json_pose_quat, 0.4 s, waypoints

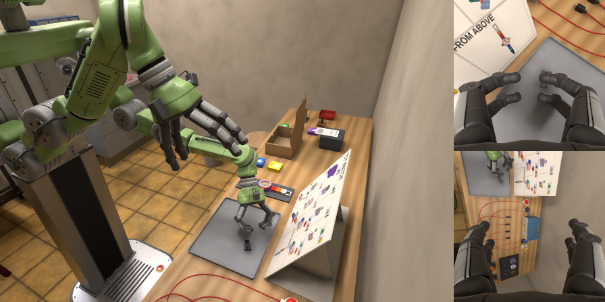R 694 -93 486, 41 11 -90, 90 8 42, 126, tips 18 -74 147, 18 74 147, -18 74 147, -18 -74 147. L 718 117 55, 38 -48 -79, -79 -62 0, 26, tips 18 21 131, 18 -21 131, -18 -21 131, -18 21 131. Base. Camera 933 -438 748, -41 74 -53, 89 46 -5
{"right": {"position": [0.694, -0.093, 0.486], "rotation": [0.119, 0.654, 0.724, 0.184], "gripper": 0.126, "thumb": [0.018, -0.074, 0.147], "index": [0.018, 0.074, 0.147], "middle": [-0.018, 0.074, 0.147], "ring": [-0.018, -0.074, 0.147]}, "left": {"position": [0.718, 0.117, 0.055], "rotation": [0.142, 0.851, -0.413, 0.291], "gripper": 0.026, "thumb": [0.018, 0.021, 0.131], "index": [0.018, -0.021, 0.131], "middle": [-0.018, -0.021, 0.131], "ring": [-0.018, 0.021, 0.131]}, "base": [0.000, 0.000, 0.000]}

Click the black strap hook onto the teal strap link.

{"right": {"rotation": [0.117, 0.654, 0.725, 0.184]}, "left": {"position": [0.710, 0.062, 0.041], "rotation": [0.171, 0.807, -0.494, 0.276], "index": [0.018, -0.021, 0.130], "middle": [-0.018, -0.022, 0.131]}, "base": [0.000, 0.001, 0.000]}
